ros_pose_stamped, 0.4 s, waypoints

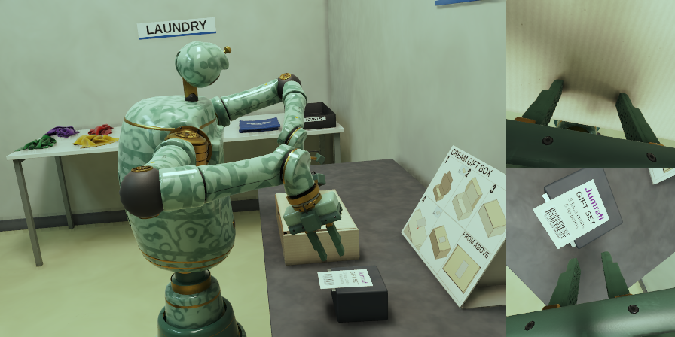R 378 -454 171, 36 0 -93, 90 -26 35, 29. L 345 18 110, -1 0 -100, 1 -100 0, 69. Base. Camera 234 -1405 638, -1 96 -27, 100 -2 -8
right_pose: {position: {x: 0.3778, y: -0.4536, z: 0.1713}, orientation: {x: 0.781, y: 0.596, z: 0.147, w: 0.114}}
right_gripper: {position: 0.0288}
left_pose: {position: {x: 0.3451, y: 0.0182, z: 0.1096}, orientation: {x: 1.000, y: 0.003, z: -0.005, w: 0.000}}
left_gripper: {position: 0.0694}
base: {forward: 0.0000, left: 0.0000, turn_left: 0.000}

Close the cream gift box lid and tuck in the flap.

right_pose: {position: {x: 0.3781, y: -0.4536, z: 0.1713}, orientation: {x: 0.781, y: 0.596, z: 0.147, w: 0.114}}
left_pose: {position: {x: 0.3454, y: 0.0178, z: 0.1013}, orientation: {x: 1.000, y: 0.003, z: -0.009, w: -0.003}}
left_gripper: {position: 0.0696}
base: {forward: -0.0001, left: 0.0000, turn_left: 0.000}
